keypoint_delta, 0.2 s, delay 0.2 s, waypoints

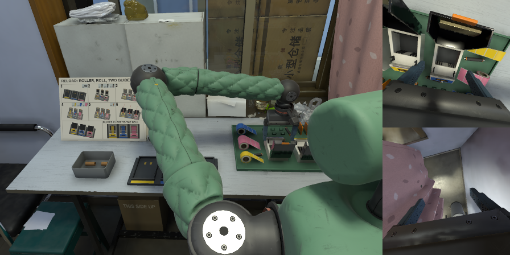R 844 449 921, 0 100 0, 100 0 -6, 110. L 334 636 859, 0 100 1, -100 0 7, 100. Base. Camera 726, -2 56 83, 100 4 0

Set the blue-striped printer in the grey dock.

R500501500501499501501499501 L500547503501499498501499500 B500500500
